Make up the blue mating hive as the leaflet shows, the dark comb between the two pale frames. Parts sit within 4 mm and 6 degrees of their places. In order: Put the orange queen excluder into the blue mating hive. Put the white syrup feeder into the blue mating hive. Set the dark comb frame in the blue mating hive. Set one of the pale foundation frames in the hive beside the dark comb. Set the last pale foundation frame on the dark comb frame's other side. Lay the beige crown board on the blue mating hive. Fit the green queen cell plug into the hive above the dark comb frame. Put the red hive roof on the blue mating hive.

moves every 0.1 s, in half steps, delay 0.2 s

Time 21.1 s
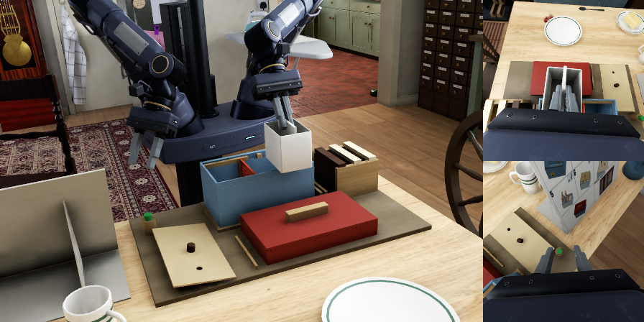C523 R433605506469583454410490543040e400518579 L516590512518579441404500471006e542528616

L389494525500494500500
L395496525
L419502520498496501500
L453508512
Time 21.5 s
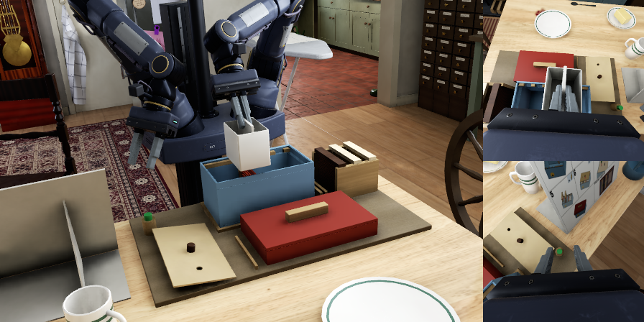C523 R433605506469583454410490543040e400518579 L492589517520579442405501468006e529527613

L481508506
hold
hold
hold
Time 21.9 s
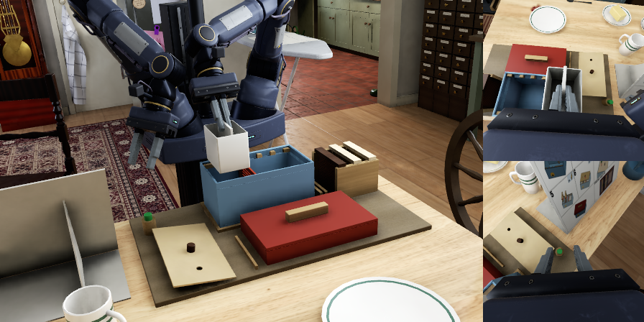C523 R433605505469583454410490543040e400519579 L483591519521579442406500466006e521527611

hold
L502508504
L502518504
L503528503
L502534504
L502548504
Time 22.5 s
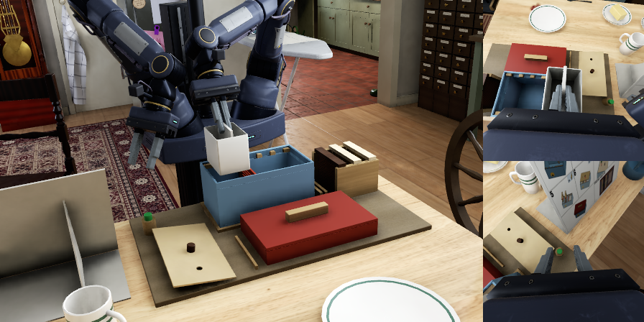C523 R433605506469583454410490543040e400518579 L483593519521579442406500466006e521527610

L502558504
L502572504
L502580504
L502576504
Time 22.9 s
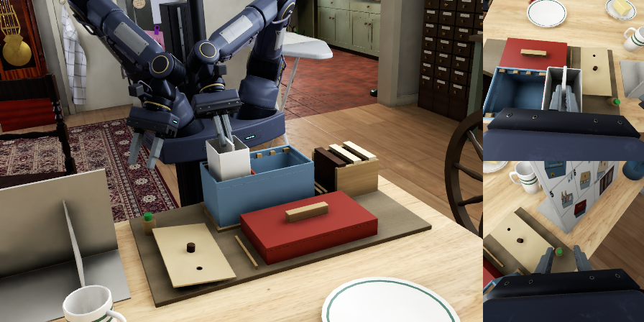C523 R433605506469583454410490543040e400518579 L483604519521579442406500466006e520531607

L501562502
L500544504
L500526504
L502512504
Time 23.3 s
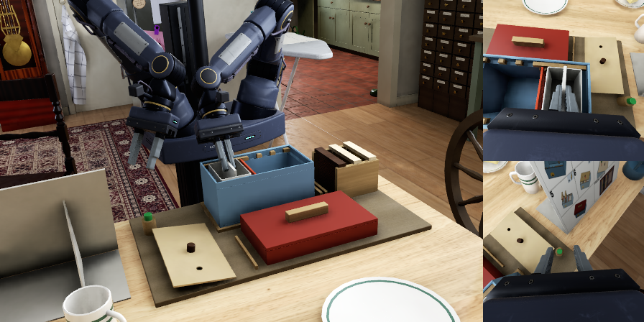C523 R433605505469583454410490543040e400518579 L483619519521579442406500466006e518536603

hold
L501498502
L501498502500500500500
hold
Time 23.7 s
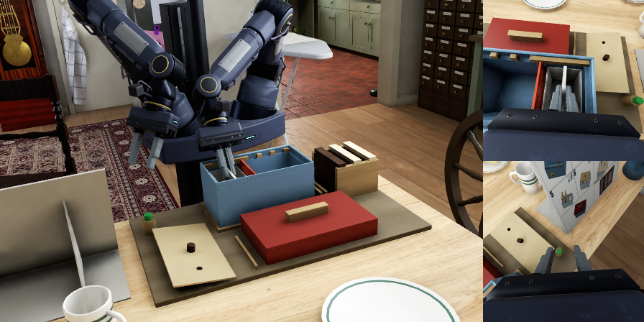C523 R433605506469583454410490543040e400518579 L483622519521579442406500466006e518537602

hold
L501498502500500500518
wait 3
L499496503
L501480502
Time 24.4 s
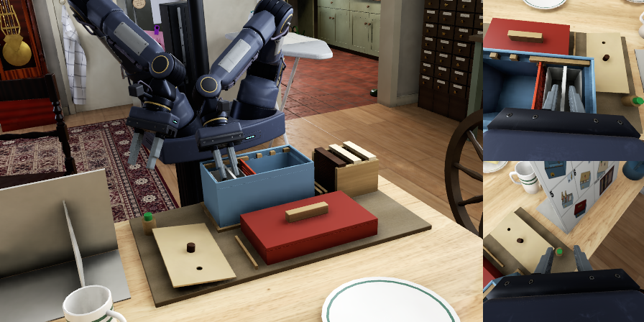C523 R433605505469583454410490543040e400518579 L483622519521579442406500466023e518537602

L504462505
L523444512
L545440524503500501511
L576450534
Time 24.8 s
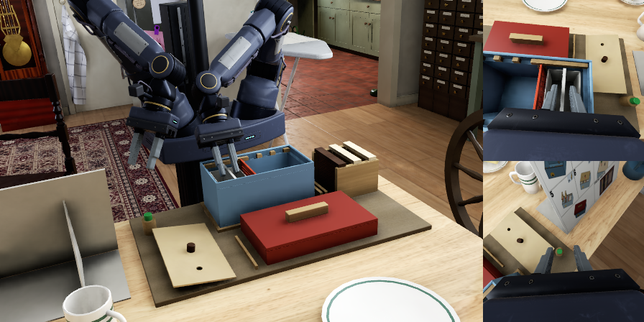C523 R433605505469583454410490543040e400518579 L484617519521579442406500466024e520534605

L598474544504500500500
L611490549504500500500
L609500548505500502500
L611504549
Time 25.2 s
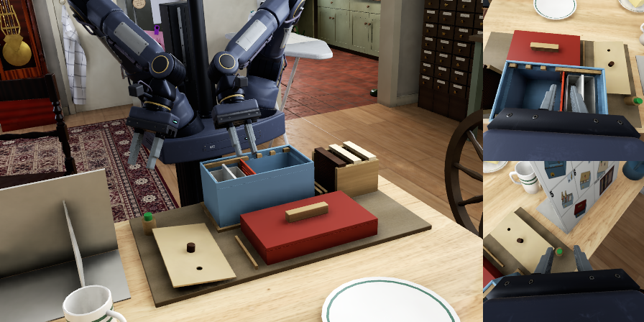C523 R433605506469583454410490543040e400518579 L497609525521580443406500466034e530527612

L612506551503500503500
L612506551505500502500
L611508549
L609512548504498500500
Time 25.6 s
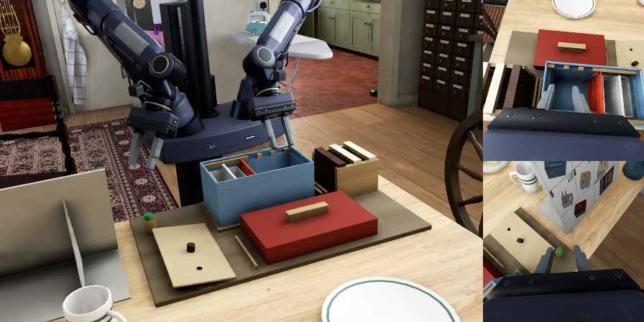C523 R433605506469583454410490543040e400519579 L523610536519582446406500467035e548522627

L601518545
L567524532503500501500
L537528519
L514518507
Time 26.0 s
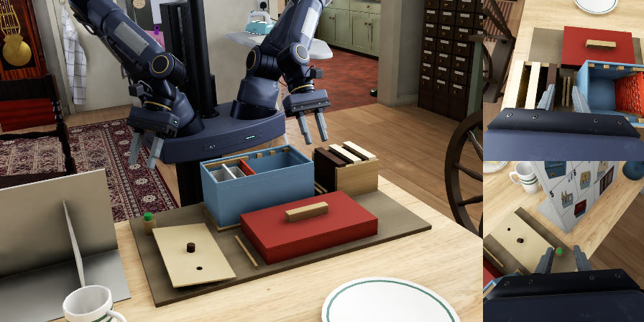C523 R433605506469583454410490543040e400519579 L542613544519583448406500466035e555521636

hold
L499500503
hold
hold
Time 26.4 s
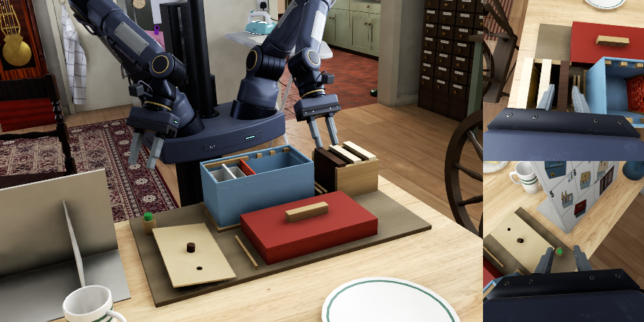C523 R433605506469583454410490543040e400519579 L547617546519584449406500466035e557521636

L501506497
L503516492
L505524487
L505528487
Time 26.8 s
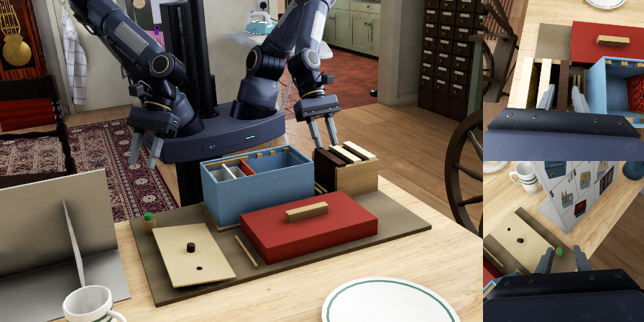C523 R433605506469583454410490543040e400518579 L547617546519584449406500466035e557522636

L504526489
L504520494500500500481
L503510497
L502504499
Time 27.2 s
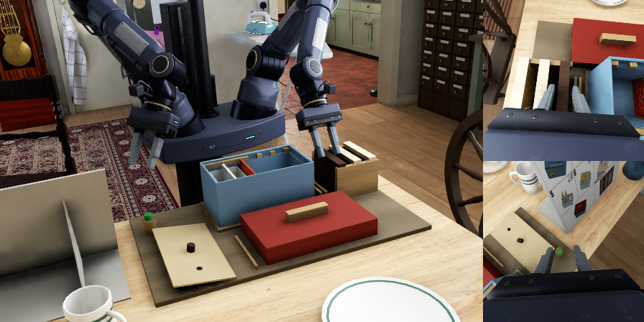C523 R433605506469583454410490543040e400519579 L548623543519584449406500466035e558525631

L501500502
hold
hold
hold
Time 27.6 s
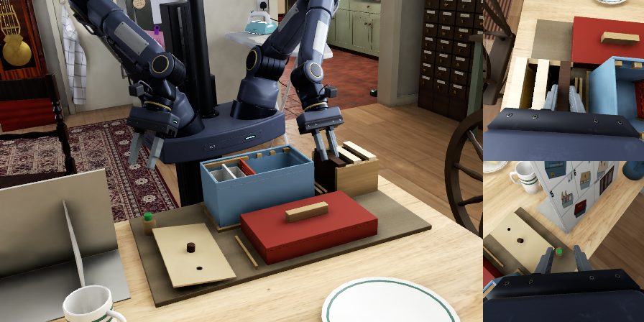C523 R433605506469583454410490543040e400518579 L548624542519584449406500466021e558526630

L499500503500500500490
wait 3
L499484503
L501464502
L501430502
L501406502
L499390503
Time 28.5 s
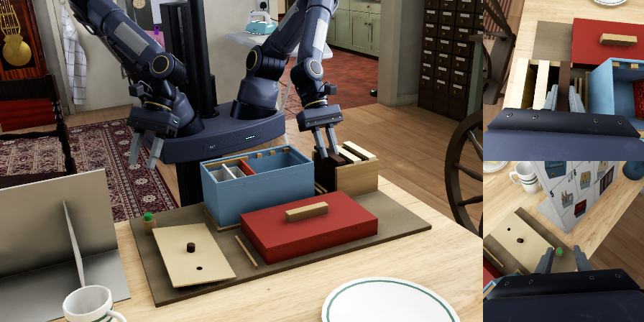C523 R433605506469583454410490543040e400519579 L548620543519584449406500466021e558523634

L498390501
L490404498
L477426493
L446450482
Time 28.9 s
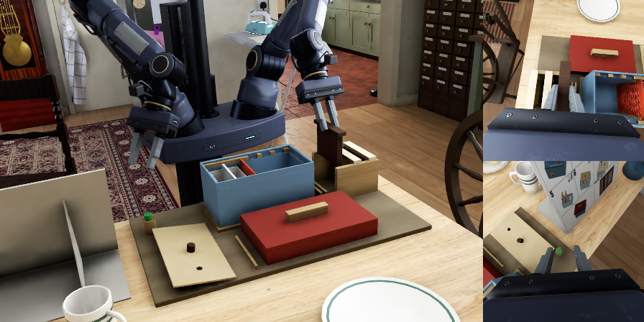C523 R433605506469583454410490543040e400518579 L548601543519584449406500466021e557519641

L420470472497500499500
L400486466
L396494463
L397498465
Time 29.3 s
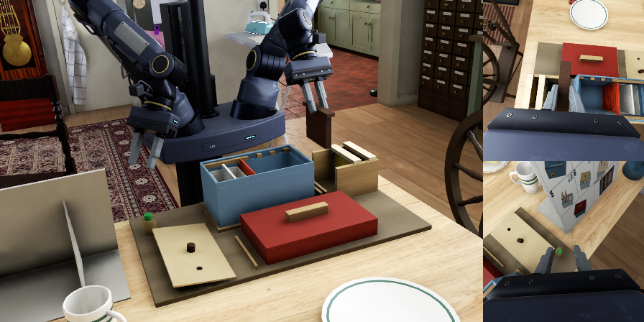C523 R433605506469583454410490543040e400519579 L538590539519584449406500466021e553517640

L405500468498500501500
L429506477
L459512487
L485510496
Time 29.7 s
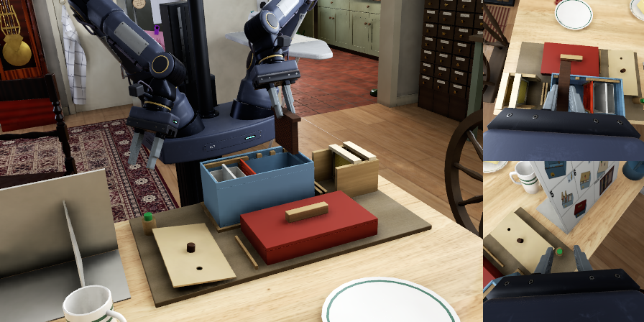C523 R433605505469583454410490543040e400519579 L517589531519583448406500466021e544519628

hold
L499498503
hold
L499500503
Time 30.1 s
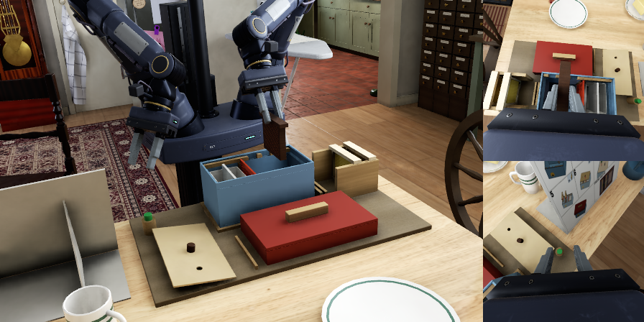C523 R433605506469583454410490543040e400518579 L512591529519583448406500466021e541521624

L502514504
L502534504
L501564502
L501584502502500499500
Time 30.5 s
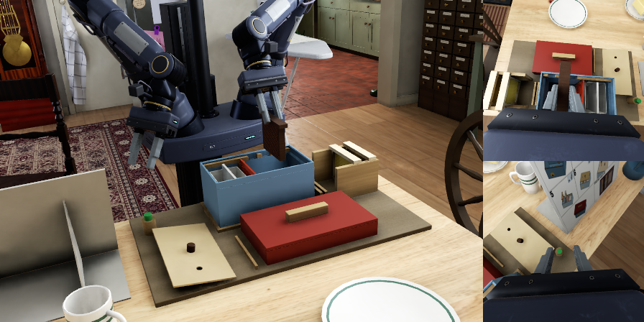C523 R433605506469583454410490543040e400518579 L512594529519583448406500466021e541521623

L502590504
L502580504
L500560504
L499538503
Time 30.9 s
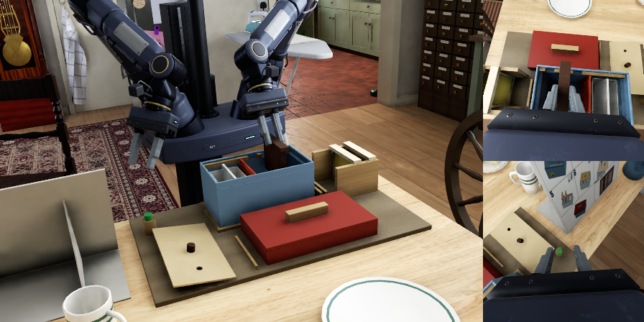C523 R433605505469583454410490543040e400519579 L512608529519584449406501466021e540525618

L501524502
L502520504
L502512504
hold
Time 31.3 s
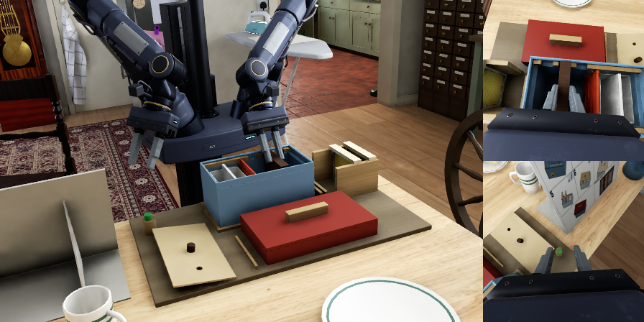C523 R433605506469583454410490543040e400518579 L512619529519584449406501466021e539528614

hold
L501498502498500501510
L501498502498500501509
hold
hold
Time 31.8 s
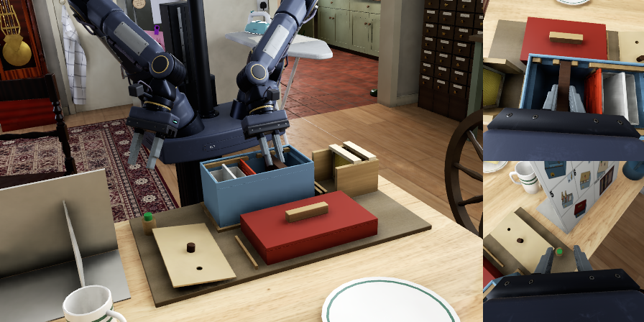C523 R433605506469583454410490543040e400518579 L512620529519583448406500466021e539528614

L501496502
L501480502
L501462502
L507446506
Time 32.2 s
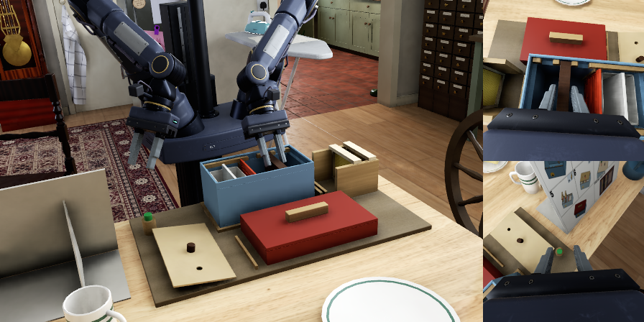C523 R433605505469583454410490543040e400519579 L512620529519583448406500466030e539528615

L518442512500500500505
L548454525
L578476538
L600498548
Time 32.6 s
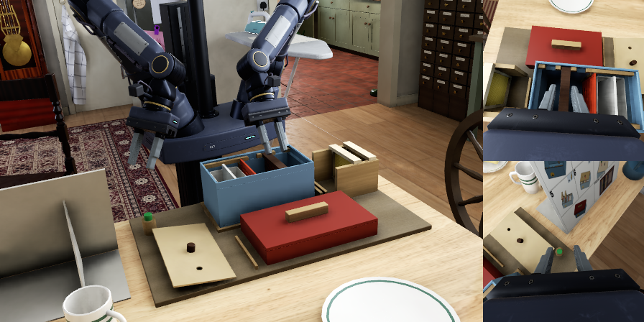C523 R433605505469583454410490543040e400518579 L514609530519583448406500466030e542524621

L606508552
L608512551
L605514550
L600518548
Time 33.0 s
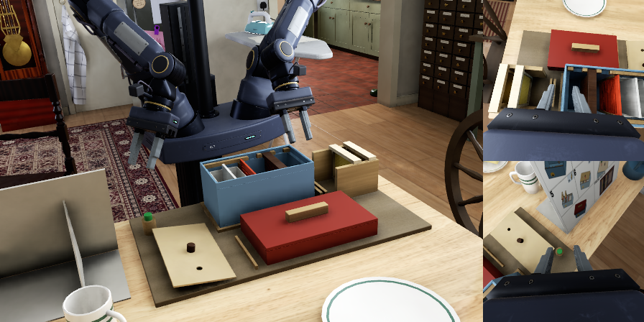C523 R433605506469583454410490543040e400519579 L534609540519583448406500466035e553520634

L593524547
L565530533
L537530519
L512520508
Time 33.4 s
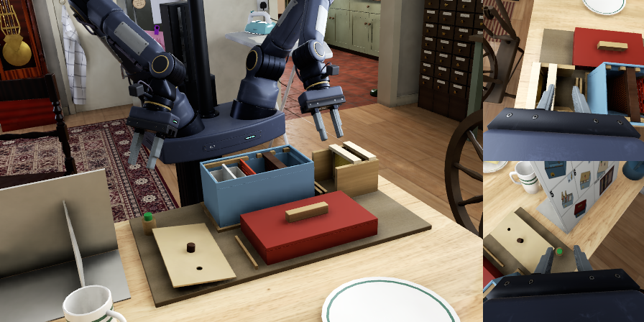C523 R433605506469583454410490543040e400519579 L554613549519583448406500466035e559520642

L503506503
hold
hold
L501506497
